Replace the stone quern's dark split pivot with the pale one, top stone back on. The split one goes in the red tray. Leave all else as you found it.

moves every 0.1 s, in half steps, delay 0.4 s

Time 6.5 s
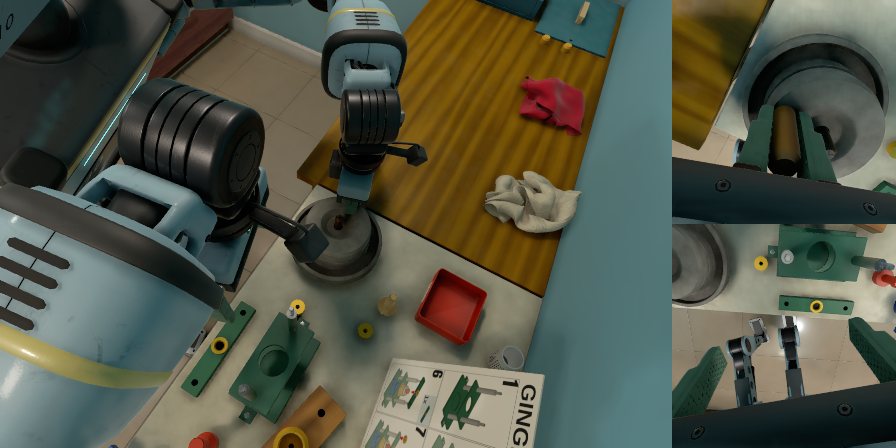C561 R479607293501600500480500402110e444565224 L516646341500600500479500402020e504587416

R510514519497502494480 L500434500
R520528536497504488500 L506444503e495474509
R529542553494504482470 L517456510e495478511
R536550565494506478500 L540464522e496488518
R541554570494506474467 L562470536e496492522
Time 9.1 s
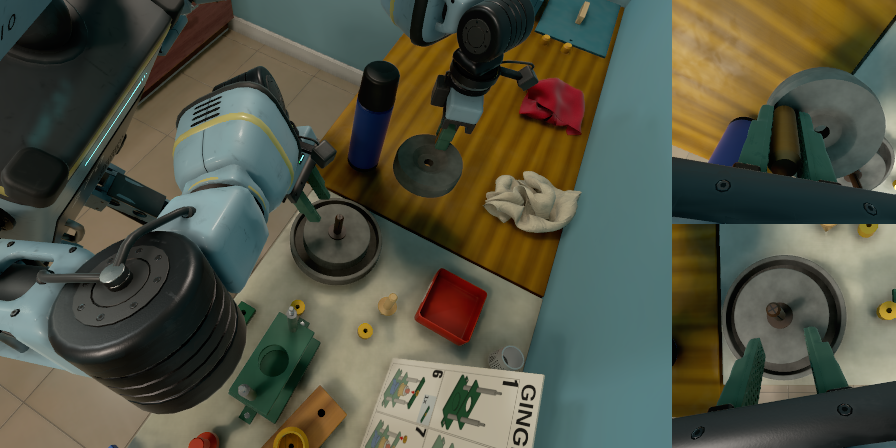C561 R502638334545588485468500405037e473568266 L555628364500600500479500402020e502581419

R530530495
R538542494
R533546493
R525544492
R516532495
R508518497
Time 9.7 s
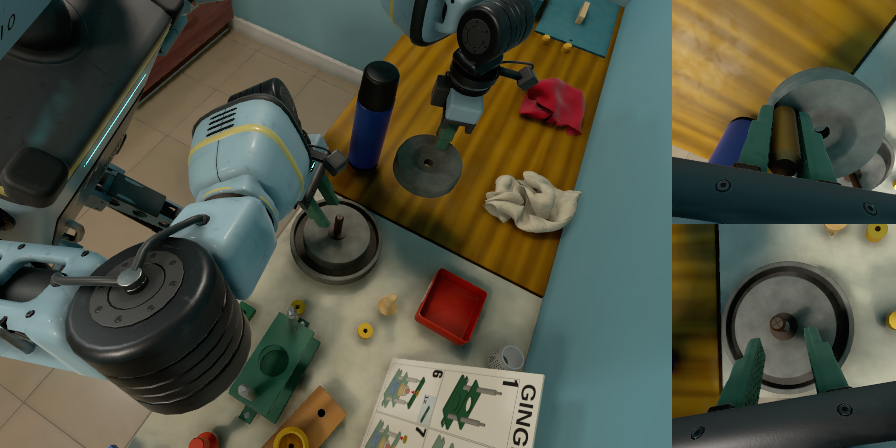C561 R507642333545588485468500405037e473571266 L555628364500600500479500402020e502581419

R504506498
R500502498
hold
hold
R498498500500500500463
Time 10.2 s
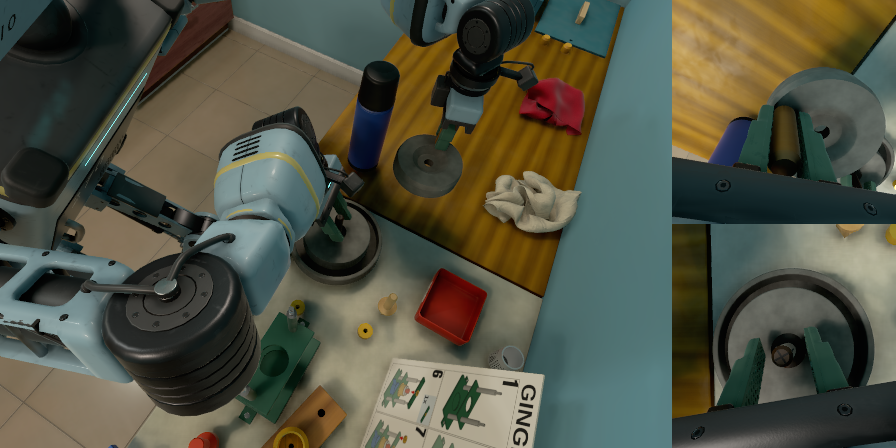C561 R512651332545588485468500405037e475578267 L555628364500600500479500402020e502581419

hold
hold
hold
hold
hold
hold
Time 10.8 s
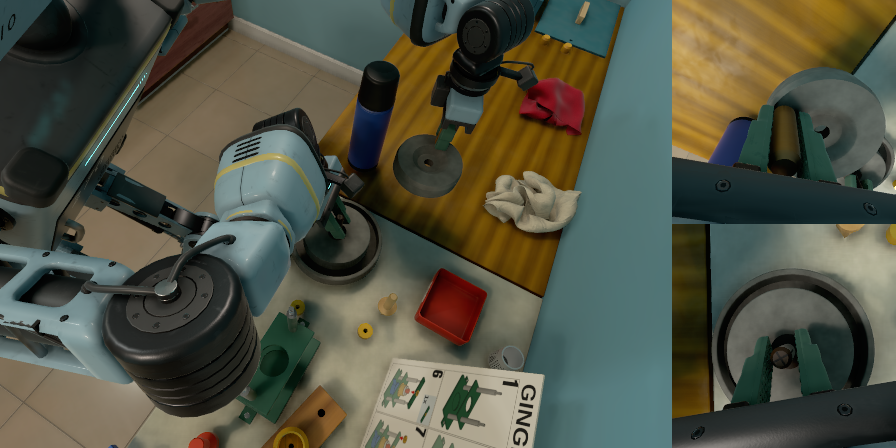C561 R512651332545588485468500405014e475578266 L555628364500600500479500402020e502581419

R498494500
R498490500
R498486500
R498482500
R498482500
R498482500
R498478502
R498478502
R498482500
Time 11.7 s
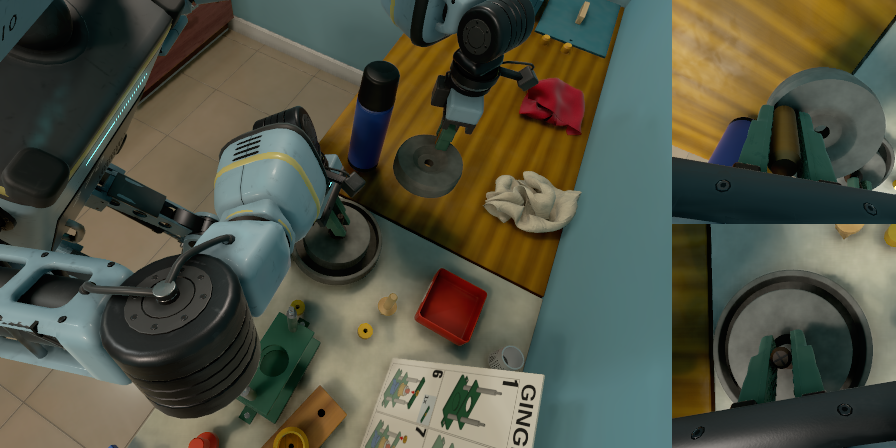C561 R512650332544588485468500405014e475577266 L555628364500600500479500402020e502581419

R496488500
R496494500
R498494500
Re498492502
hold
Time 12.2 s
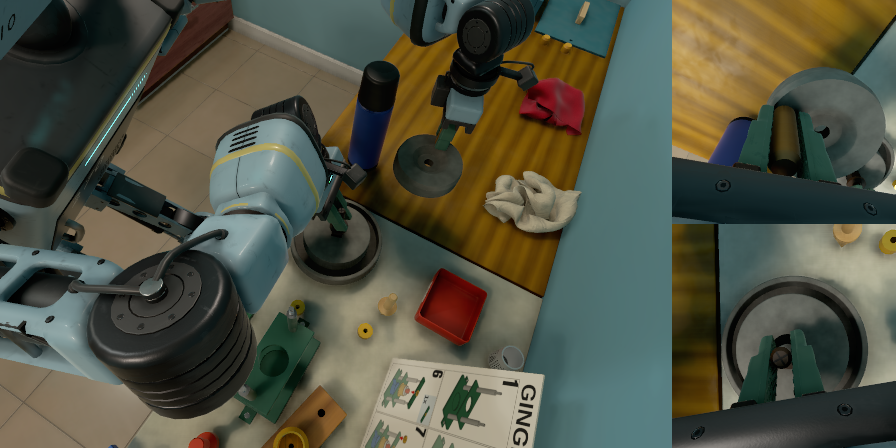C561 R513646332545588485468500405014e474575266 L555628364500600500479500402020e502581419

hold
hold
R500490498500502500500
R505476493500504500500
R524460482500508500500
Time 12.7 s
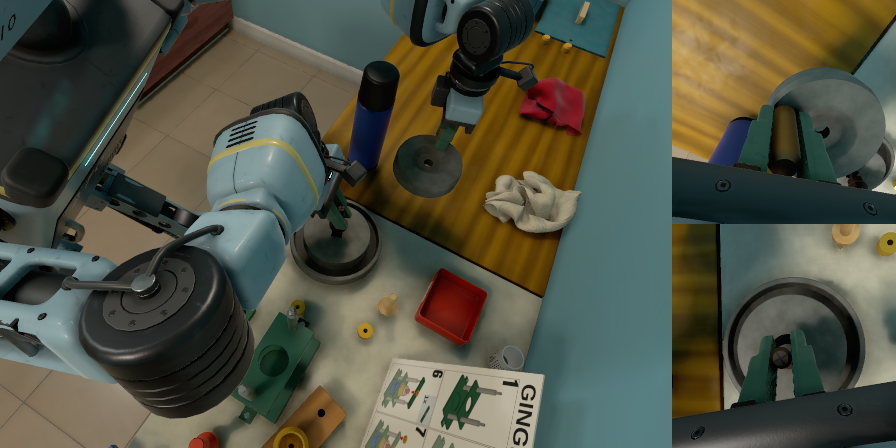C561 R512645332545588485468500405014e474573266 L555628364500600500479500402020e502581419

R543452470500514500500
R562452458500518500500
R573458449500518500500
R579468446500518498500
R581478448500518498500
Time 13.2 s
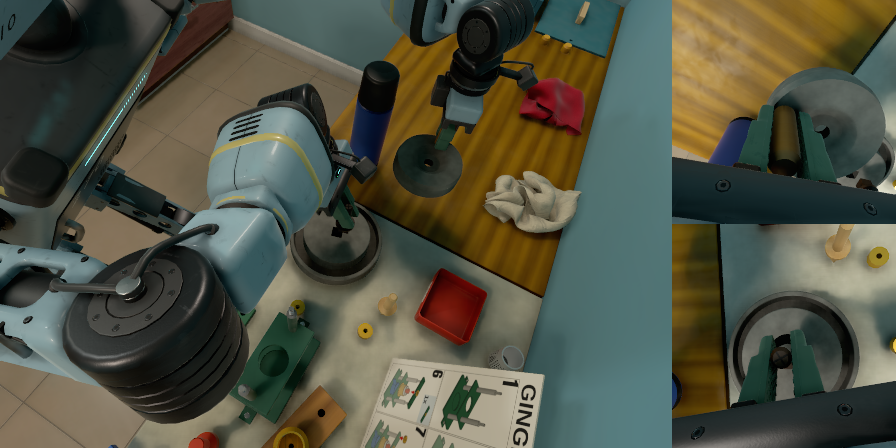C561 R516639329544588483464500407014e473571265 L555628364500600500479500402020e502581419

R583494448500520498500
R586508450500520498500
R584524452498518498500
R578538456498518498500
R565546464500516498500
